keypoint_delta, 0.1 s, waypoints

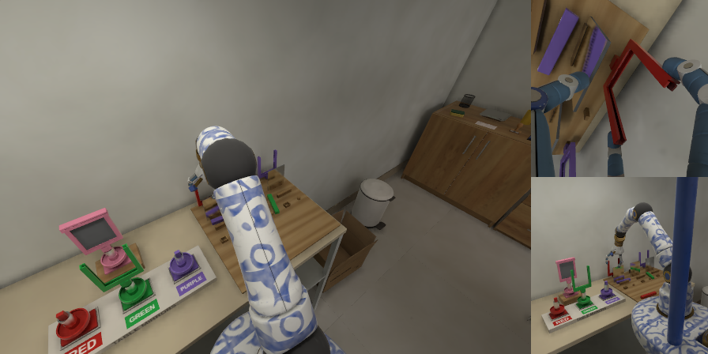R -224 613 664, -19 95 26, -55 -32 77, 96, tips 0 -45 148, 57 24 147, -57 24 147. Base. Camera 1618, 0 65 76, 100 0 0

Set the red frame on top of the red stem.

R499501501512506484493498512t500477498i501507499m500505499 B501500500
